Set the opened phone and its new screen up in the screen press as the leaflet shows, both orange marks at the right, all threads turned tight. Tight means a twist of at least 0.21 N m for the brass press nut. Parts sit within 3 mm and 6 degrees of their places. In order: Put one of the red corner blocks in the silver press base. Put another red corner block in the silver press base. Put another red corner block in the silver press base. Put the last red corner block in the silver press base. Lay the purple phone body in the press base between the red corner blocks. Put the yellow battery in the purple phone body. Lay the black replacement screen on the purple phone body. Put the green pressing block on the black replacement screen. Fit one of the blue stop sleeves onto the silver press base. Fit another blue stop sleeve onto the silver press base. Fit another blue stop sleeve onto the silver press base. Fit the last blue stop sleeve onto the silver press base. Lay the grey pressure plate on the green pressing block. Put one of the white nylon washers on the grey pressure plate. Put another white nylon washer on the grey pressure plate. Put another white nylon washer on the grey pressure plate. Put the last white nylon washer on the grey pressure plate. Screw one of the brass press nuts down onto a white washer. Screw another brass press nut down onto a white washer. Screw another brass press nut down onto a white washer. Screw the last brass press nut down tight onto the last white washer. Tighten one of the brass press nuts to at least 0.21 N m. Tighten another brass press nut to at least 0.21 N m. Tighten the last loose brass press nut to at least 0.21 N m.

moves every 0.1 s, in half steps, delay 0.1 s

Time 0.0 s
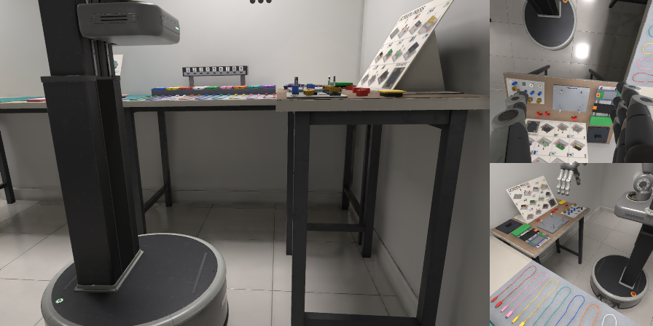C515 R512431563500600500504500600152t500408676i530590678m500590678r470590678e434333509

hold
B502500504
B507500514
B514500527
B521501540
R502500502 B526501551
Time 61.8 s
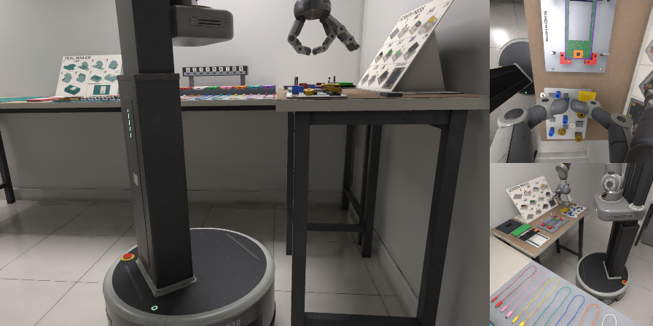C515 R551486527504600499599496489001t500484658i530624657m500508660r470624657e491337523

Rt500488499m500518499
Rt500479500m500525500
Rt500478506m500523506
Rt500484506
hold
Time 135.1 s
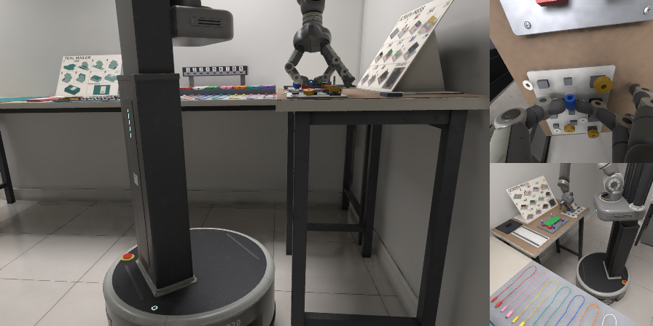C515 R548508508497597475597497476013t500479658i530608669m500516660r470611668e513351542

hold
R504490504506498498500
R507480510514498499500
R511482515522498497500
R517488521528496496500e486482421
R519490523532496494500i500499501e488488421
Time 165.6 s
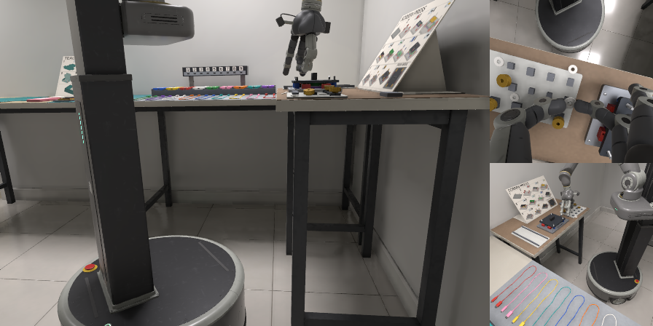C515 R544499521488599498486500599013t500479658i530607670m500515660r470612667e495357489

R490488610500466498500i500499500r500499501
R478496597500470500500i500501499r500498501
R482514565500480500500i500503498r500499500
R492526532502492500500i500504498r500501499
R497518510502498500500
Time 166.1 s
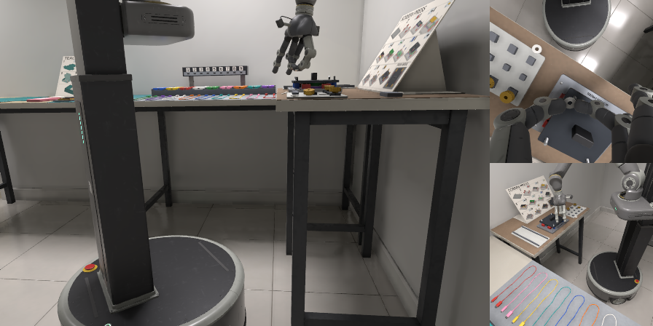C515 R542499548489599494459501591013t500479658i530607670m500515660r470609669e500360503

hold
hold
hold
hold
hold
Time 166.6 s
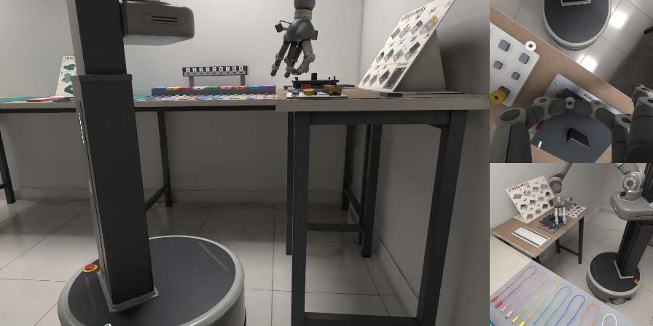C515 R542501549489599494458500591013t500479658i530610668m500515660r470611668e501361504

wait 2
R500502500502500498500
hold
R498502498502500496500
R500504500
R500508500502500500500
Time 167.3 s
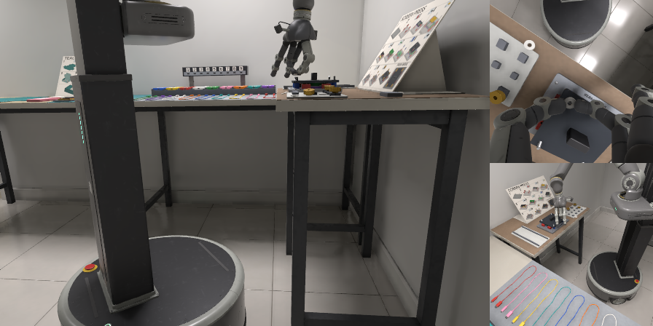C515 R541501549491599496458500591013t500479658i530610668m500515660r470611668e501361503

R500510500
R500510498
R498510500
R498512500
R500512498
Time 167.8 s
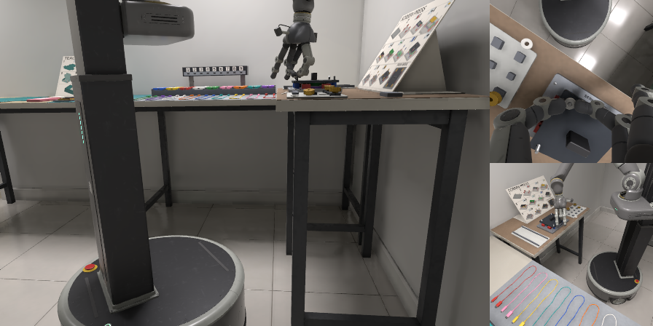C515 R541504549490599497458499591013t500479658i530610668m500515660r470611668e502362503

R500510498
R500508500
hold
hold
hold
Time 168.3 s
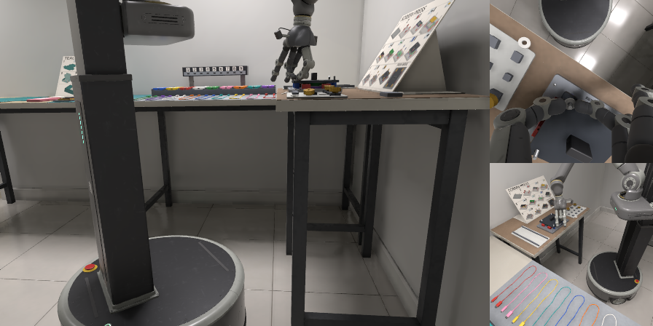C515 R542506549490599497458499591013t500479658i530610668m500515660r470611668e503363503

Rt500501500m500498499
R500498500t500501500m500499500
R498496500t500498500m500502500
R498492500t500497500m500503500
R500478498500502498500t500495500m500505500
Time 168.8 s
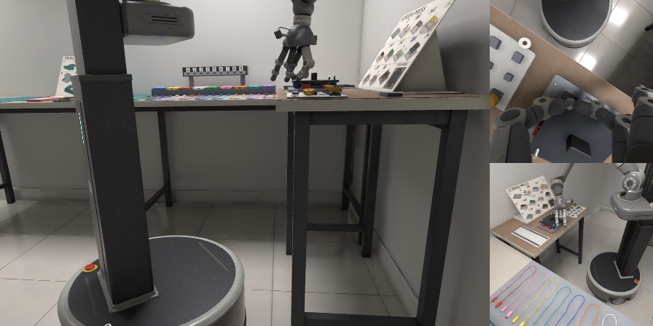C515 R541505549490599497458499591014t500478658i530610668m500516660r470611668e503363503

R499464488500510498500t500492500i500507495m500510500r500506496
R494464458502540500500t500495500i500510492m500509500r500510493
R490474425502572498500i500511491r500510492
R487488405502588498500i500508493r500507494
R484496401502596496500i500506496r500505496
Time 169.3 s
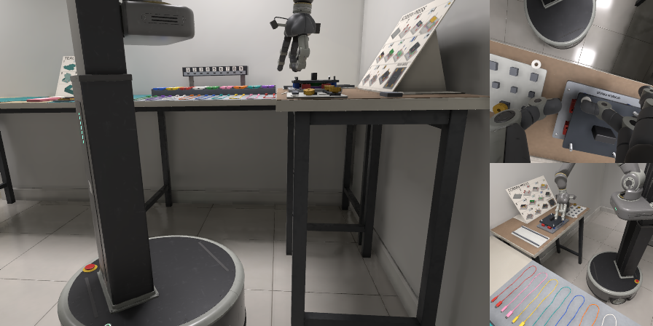C515 R540498537492600501496499600031t500472658i530620661m500526660r470620661e495355499

R484500401502598496500
R486500401500596496500
R486500401500596496500e461478480
R484498401498596496500r500502498e465482484
R484498401498596498500r500502498
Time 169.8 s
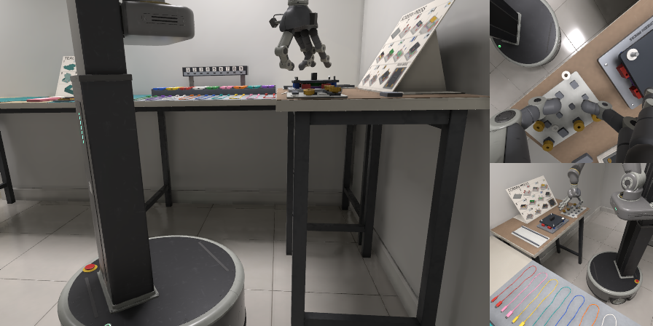C515 R536498510501600506579495562032t500471658i530624657m500526660r470623659e483347491

R486500403496596498500
R486502403496596498500
R485502405496596498500r500503497
R485510411494590500500
R490520423494576500500
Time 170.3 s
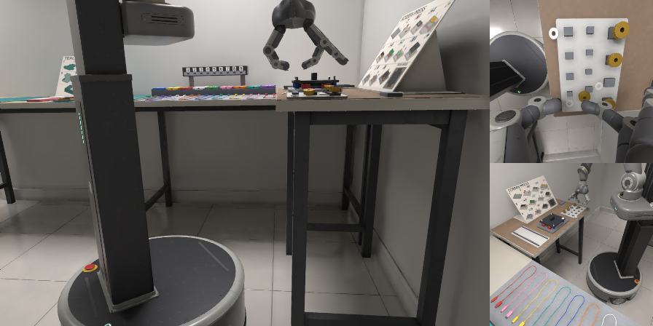C515 R532498482506600500596494473032t500471658i530624657m500527660r470623659e477344490

R495532454496546500500
R497536482498518500500
R500524496
hold
hold
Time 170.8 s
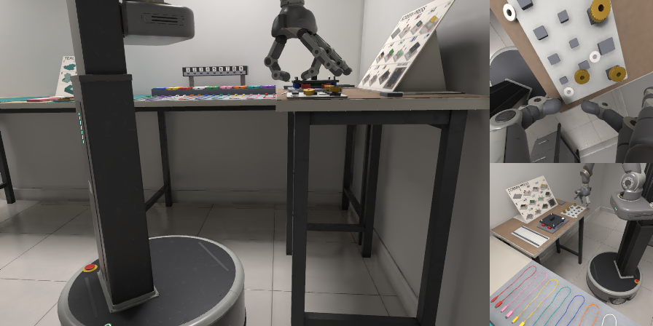C515 R531505473506600497583493445032t500471658i530624657m500527660r470622659e483348490

hold
hold
hold
hold
R500512502
R502526504498500500500
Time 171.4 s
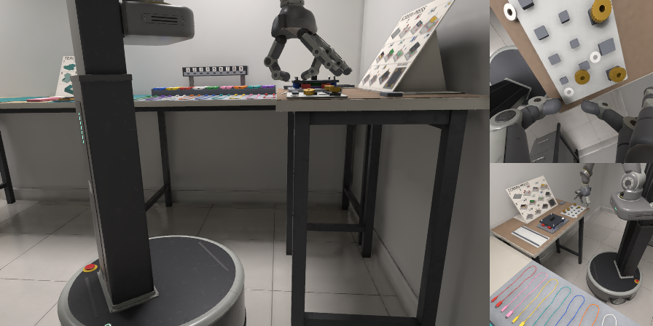C515 R531505473506600496583493445032t500471658i530624657m500527660r470622659e483348490

R502532502
R502532502
R500530500
R498526500
R500514500
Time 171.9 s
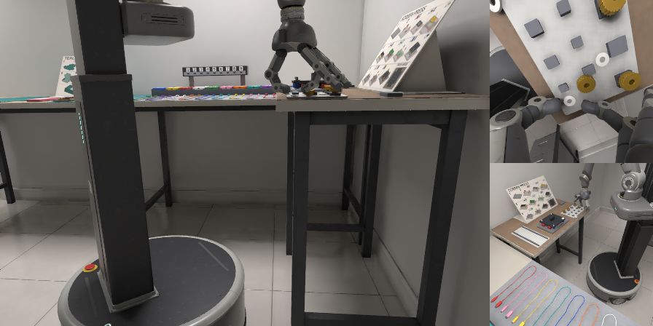C515 R531514474506600496584493445032t500471658i530624657m500527660r470622659e490353489

R500504500
Rt500499501
hold
Rt500502502m500496500r500502498
Rt500504501m500495500
Rm500495500
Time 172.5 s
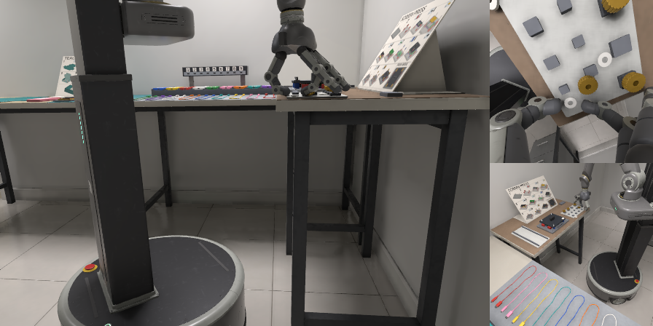C515 R531515474505600496584493445031t500472657i530624657m500526660r470622659e492354489

Rt500503501m500495500
Rt500503501m500495500
Rm500495500
Rt500504501m500495500
Rm500495500
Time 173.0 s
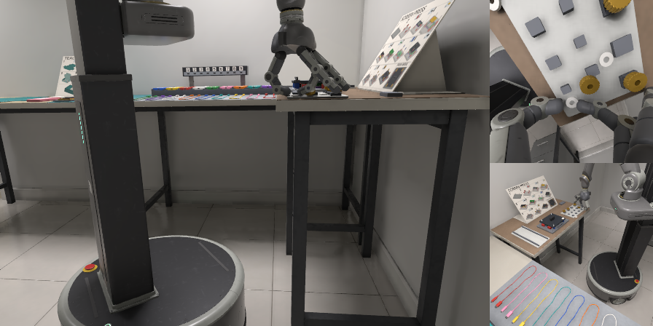C515 R531515474505600496584493445019t500475658i530624657m500518660r470621660e491354489

Rt500504500m500495500
Rt500504500m500495500
Rt500499500m500499499
Rt500501499i500498502m500496497r500502498
R504502498t500503499i500493506m500495496r500497502
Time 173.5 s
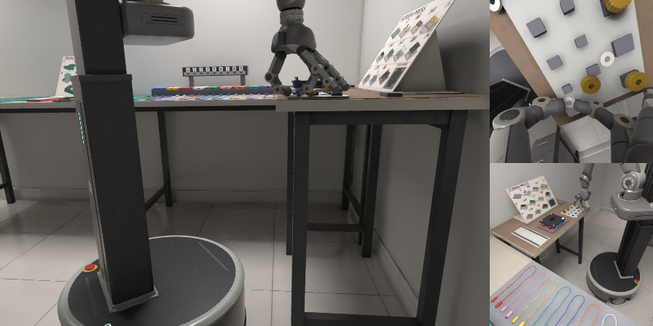C515 R531514474505600496584493445013t500477658i530624657m500513661r470621660e491354489

R504484502t500503499r500495504
R508464508t500504499i500492506m500495498r500495504
R524458539500496500500i500492506r500497502
R544462575500492500500i500492506
R559472596500490500500i500492505r500499500
